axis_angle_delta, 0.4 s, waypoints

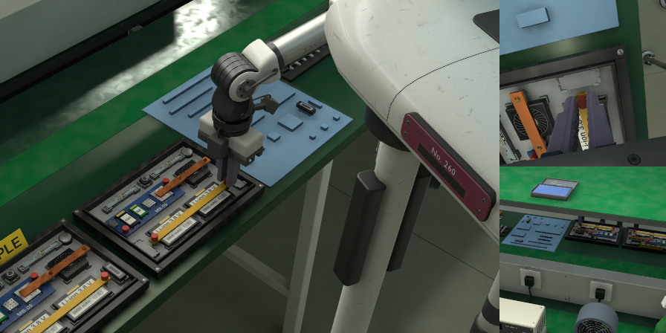R 541 143 37, 1 0 -100, -91 -42 -1, 11. Base. Camera -419 656 1040, 64 -38 -67, -44 -89 7

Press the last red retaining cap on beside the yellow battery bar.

position: 0.1 0.0 -1.4; gripper: 0.0
base: 0.0 0.0 0.0
